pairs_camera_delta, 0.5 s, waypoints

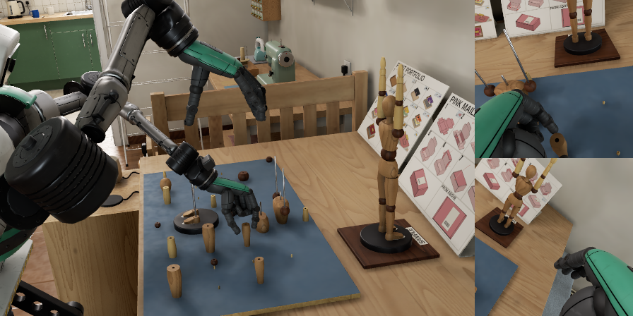R -23 -73 910, 7 93 35, 99 -12 12, 96, tips 15 -12 123, 21 106 124, 4 106 125, -13 107 122, -28 104 102. L 19 163 1284, 26 97 -1, -87 23 -43, 18, tips 15 -23 124, 15 -69 125, 7 -44 74, -10 -40 66, -21 -39 60. Base. Camera 679, -7 -93 -36

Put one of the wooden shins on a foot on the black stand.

R: position x=+0 y=+0 z=+0 | L: position x=+0 y=+4 z=+2 grip=-13 thumb thumb_x=+0 thumb_y=-8 thumb_z=+0 index index_x=+1 index_y=+7 index_z=+0 middle middle_x=-1 middle_y=+0 middle_z=-1 ring ring_x=+0 ring_y=-1 ring_z=-1 little little_x=+0 little_y=+0 little_z=-1 | base forward=+0 left=+0 turn_left=+0.0
